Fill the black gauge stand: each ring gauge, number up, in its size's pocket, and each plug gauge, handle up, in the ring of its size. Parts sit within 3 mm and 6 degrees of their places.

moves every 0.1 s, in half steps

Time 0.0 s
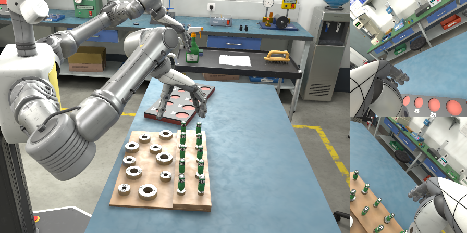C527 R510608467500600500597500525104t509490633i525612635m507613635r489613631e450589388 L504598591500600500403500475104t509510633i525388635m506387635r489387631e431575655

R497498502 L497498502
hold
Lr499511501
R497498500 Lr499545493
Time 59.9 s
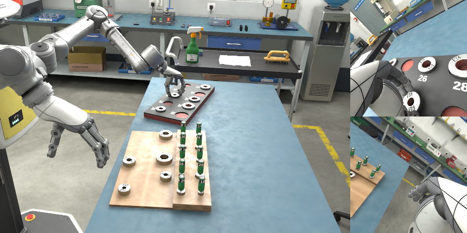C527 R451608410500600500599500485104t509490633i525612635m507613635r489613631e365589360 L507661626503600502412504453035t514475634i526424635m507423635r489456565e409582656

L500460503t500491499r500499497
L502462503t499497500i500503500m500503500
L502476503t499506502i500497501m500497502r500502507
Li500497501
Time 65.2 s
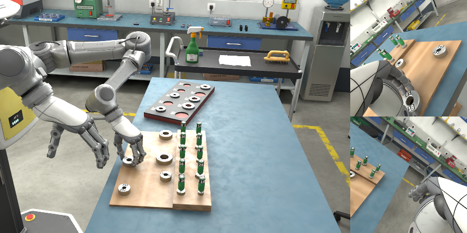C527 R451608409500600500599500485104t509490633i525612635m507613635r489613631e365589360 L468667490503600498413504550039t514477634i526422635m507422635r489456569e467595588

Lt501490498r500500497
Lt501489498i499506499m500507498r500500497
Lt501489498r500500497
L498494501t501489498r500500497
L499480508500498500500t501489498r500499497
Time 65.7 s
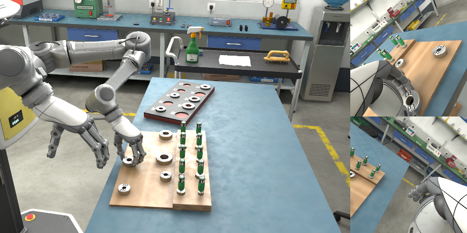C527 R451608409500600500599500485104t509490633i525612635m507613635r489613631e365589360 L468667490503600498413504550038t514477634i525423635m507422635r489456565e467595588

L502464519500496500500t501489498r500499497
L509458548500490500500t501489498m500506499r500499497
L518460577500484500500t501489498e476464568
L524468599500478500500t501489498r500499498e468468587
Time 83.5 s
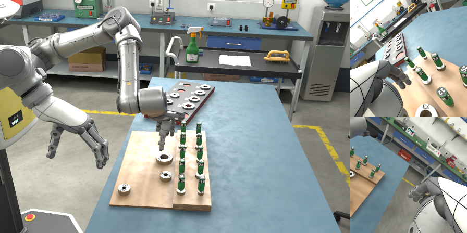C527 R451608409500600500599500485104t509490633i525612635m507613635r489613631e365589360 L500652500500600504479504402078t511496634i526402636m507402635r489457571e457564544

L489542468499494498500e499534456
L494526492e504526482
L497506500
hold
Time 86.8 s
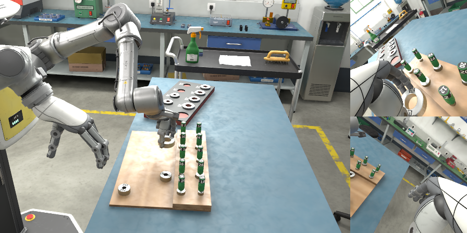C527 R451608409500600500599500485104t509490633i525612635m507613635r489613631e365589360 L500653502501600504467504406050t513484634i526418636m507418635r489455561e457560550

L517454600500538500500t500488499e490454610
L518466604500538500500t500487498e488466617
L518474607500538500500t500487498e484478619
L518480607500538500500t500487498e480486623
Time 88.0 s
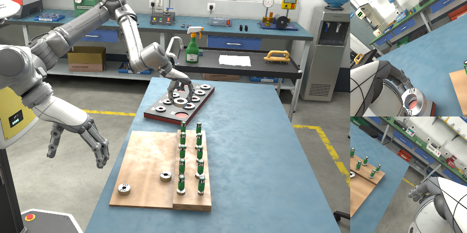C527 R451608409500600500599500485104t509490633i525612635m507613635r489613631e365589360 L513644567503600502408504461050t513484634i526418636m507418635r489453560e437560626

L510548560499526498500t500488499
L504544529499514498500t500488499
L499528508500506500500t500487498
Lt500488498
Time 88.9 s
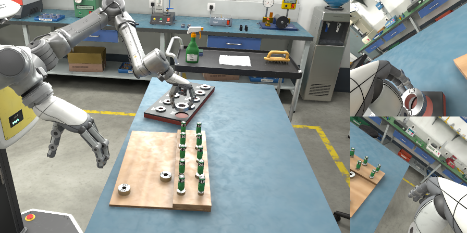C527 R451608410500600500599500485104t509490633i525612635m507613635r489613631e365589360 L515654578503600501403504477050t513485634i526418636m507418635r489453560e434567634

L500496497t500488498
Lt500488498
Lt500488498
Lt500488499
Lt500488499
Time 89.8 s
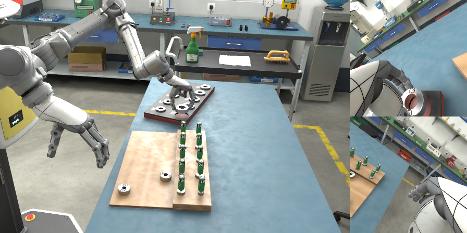C527 R451608409500600500599500485104t509490633i525612635m507613635r489613631e365589360 L515657577503600500403503477050t513485634i526418636m507418635r489453560e435569634

L498520501t499488498e511508494
L498516501t499488498e508506497
L497512502t499488499e508506494
L496508501t499488499
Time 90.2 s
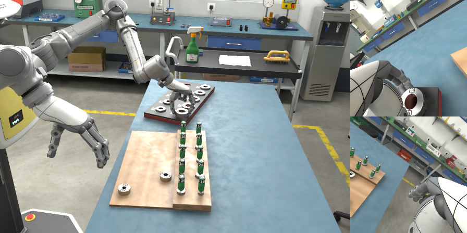C527 R451608409500600500599500485104t509490633i525612635m507613635r489613631e365589360 L515662578503600500403503477050t513484634i526418636m507418635r489453560e437571633

L497502500t499488499
Lt499488498
Lt499488498
Lt499488498
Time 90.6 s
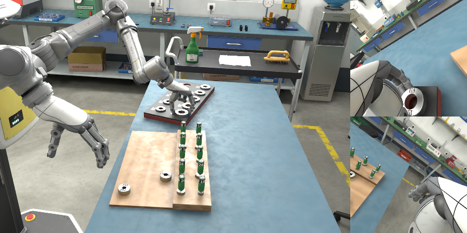C527 R451608409500600500599500485104t509490633i525612635m507613635r489613631e365589360 L515662577503600500403503477050t513484634i526418636m507418635r489453560e437571633

Lt499488499
L498498501t500494500i500503500m500503500
L498496501t500499500i500499500m500501500
Lt500501500m500499500e500514507
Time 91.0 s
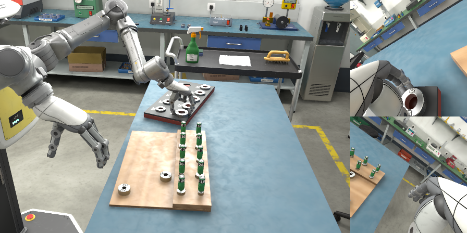C527 R451608409500600500599500485104t509490633i525612635m507613635r489613631e365589360 L515662577503600500403503477052t513485634i526416636m507417636r489453560e437571633

L498496501499500498500
L497490502t500501500i500499500m500499500
L497476500t500501500i500499500m500499500
L494460489500504500500t499504500i500494500m500494500r500501502
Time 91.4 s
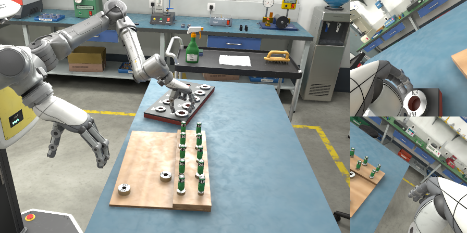C527 R451608410500600500599500485104t509490633i525612635m507613635r489613631e365589360 L515659577504600500403504477055t513487634i526415636m507416636r489453560e436572635

L488450471500508500500i500494500m500493500r500502505
L479450448500512500500t500502500r500501506
L470456423500518500500r500501506
L464466405500520500500r500501505
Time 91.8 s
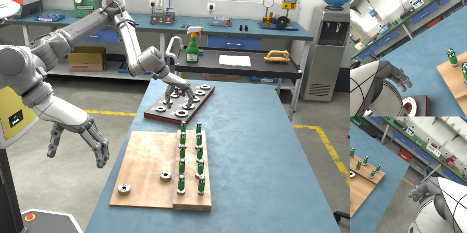C527 R451608409500600500599500485104t509490633i525612635m507613635r489613631e365589360 L511650567504600499401504485063t512489634i526410636m507410636r489455567e435568633

L463476398501522502500r500502504e531478454
L462484396501522502500r500501503e534478449
L460486397500522500500e535482446
L460490397499522498500e536488445
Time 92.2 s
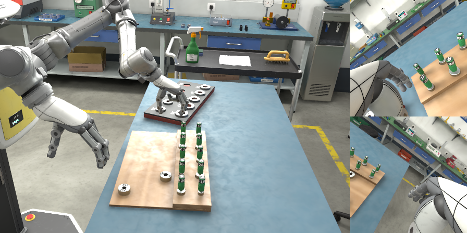C527 R451608409500600500599500485104t509490633i525612635m507613635r489613631e365589360 L502646543504600500400504503063t512489634i526410636m507409636r489457571e442563623

L460492397500524500500e537490442
L460494397498524501500e538492437
L460496397498522501500e535492434
L460496397498522501500e534494429
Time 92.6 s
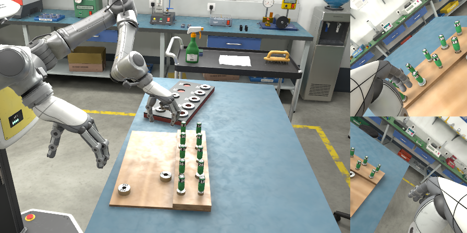C527 R451608409500600500599500485104t509490633i525612635m507613635r489613631e365589360 L494646521503600499402504519063t512489634i526410636m507409636r489456571e449561610

L460498397500522500500e534496425
L460498397499522498500e531498422
L462502399499522498500e528500421
L462502399498522501500e524502419
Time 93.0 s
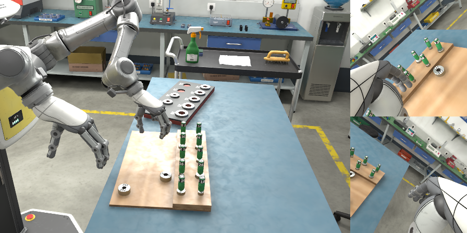C527 R451608409500600500599500485104t509490633i525612635m507613635r489613631e365589360 L486646499504600499406504535063t512489634i526410636m507409636r489456571e455560593

L462502399498522501500e522504419
L462504399499522498500e519508416
L462506399499524498500e516510415
L462508399500524500500e514514415
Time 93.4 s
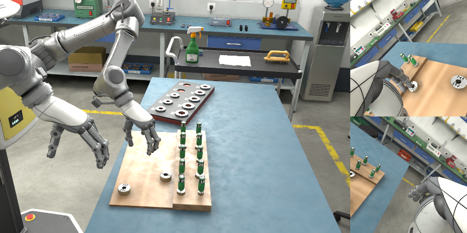C527 R451608409500600500599500485104t509490633i525612635m507613635r489613631e365589360 L478647477503600499413503550063t512489634i526410636m507409636r489456571e459560575

L460512400498522501500e511520414
L462520403497520500500e509526416
L463530408497520500500e509534418
L472536426499518498500e508538431
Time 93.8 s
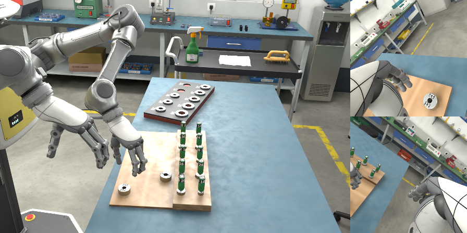C527 R451608409500600500599500485104t509490633i525612635m507613635r489613631e365589360 L470653457503600498422503562063t512489634i526410636m507409636r489456571e460564557

L481538454499512498500
L490530480
hold
L500502503
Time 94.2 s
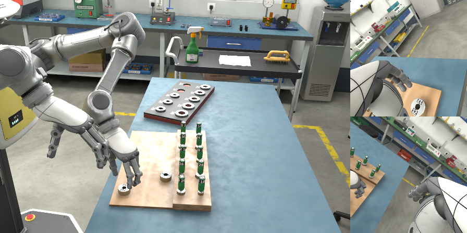C527 R451608409500600500599500485104t509490633i525612635m507613635r489613631e365589360 L469658452503600498424504565063t512489634i526410636m507409636r489456571e461570551

hold
hold
hold
hold
L499498506
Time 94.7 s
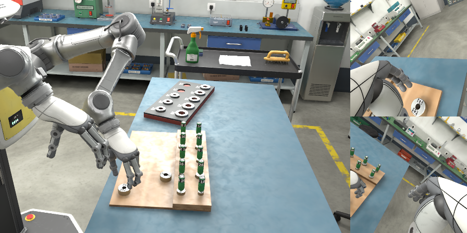C527 R451608409500600500599500485104t509490633i525612635m507613635r489613631e365589360 L469658452503600498424504565063t512489634i526410636m507409636r489456571e461570551

hold
hold
hold
L497512500t500498500i500502500m500502500
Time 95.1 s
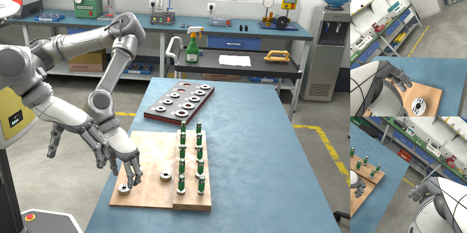C527 R451608409500600500599500485104t509490633i525612635m507613635r489613631e365589360 L469658453503600498424504565063t512489634i526410636m507409636r489456571e461570551

L497526500t501495500i500505500m500506500
L498534501t501491500i500508500m500509500
L498532501t502490500i500510500m500510499
L498526501t502489501i500511500m500511500
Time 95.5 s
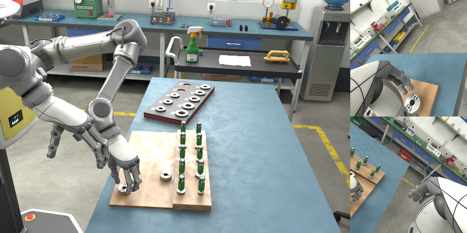C527 R451608409500600500599500485104t509490633i525612635m507613635r489613631e365589360 L469665452503600498424504565043t514479634i526420636m507420635r489456571e463576550

L498518501t502490500i500511500m500507500
Lt501492500i500505500m500505500
L497502502t500500499m500501499
Lt500496499i499503499m500503499r500500499e499496498
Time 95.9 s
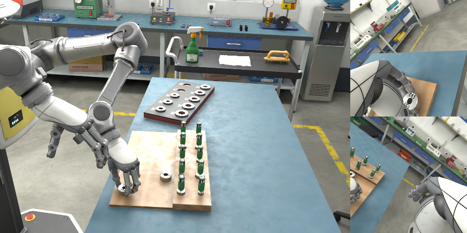C527 R451608409500600500599500485104t509490633i525612635m507613635r489613631e365589360 L469667452503600498424504565033t514475634i526426636m507425635r489456571e464578550

Lt500491498i499505498m500505498r500500497
Lt501489498i499505499m500506499
Lt501489498r500500497
Lt501489498i499506499r500500497
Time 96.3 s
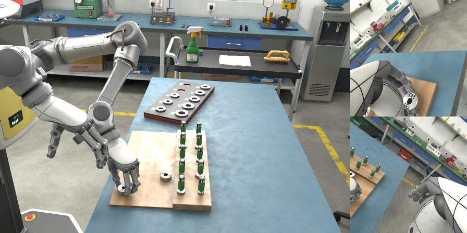C527 R451608409500600500599500485104t509490633i525612635m507613635r489613631e365589360 L469667452503600498424504565031t515474634i526426636m507426635r489456567e463578550

Lt501489497m500506498r500500497
Lt500493499i500504499m500504499r500500497
Lt500493499r500499497
Lt500492499r500499497
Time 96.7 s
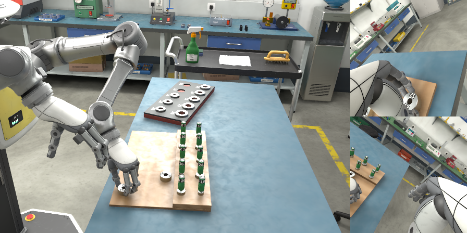C527 R451608409500600500599500485104t509490633i525612635m507613635r489613631e365589360 L469667452503600498424504565032t514474634i526427635m507426635r489456564e463578550

Lt500492498
Lt500492498r500499498
hold
L500496503
L500482510
L503466520500496500500
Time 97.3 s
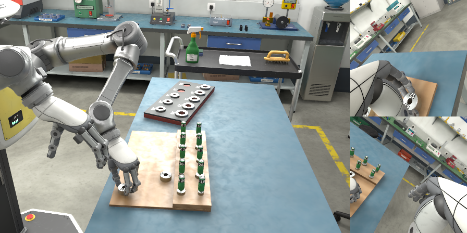C527 R451608409500600500599500485104t509490633i525612635m507613635r489613631e365589360 L469666453503600498424504565032t514474634i526427635m507426636r489455561e463577550

L511458552500492500500t500491498r500499500
L518458581500488500500t500491498i499504499e497464570
L522468603500482500500t500490498i499505499m500505498r500499499e496468585
L526476611500480500500t500489498i499506499e494476589
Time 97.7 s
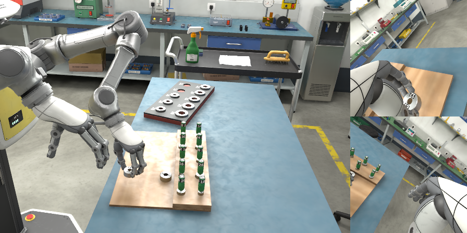C527 R451608409500600500599500485104t509490633i525612635m507613635r489613631e365589360 L473658467504600498419504558031t515474634i526427635m507426636r489454561e463570564

L527484612500478500500t500489498e493484590
L527486612500478500500t500489498e488486591
L525490614501478502500t500489498e484490592
L525492614501480502500t500489497e480494590
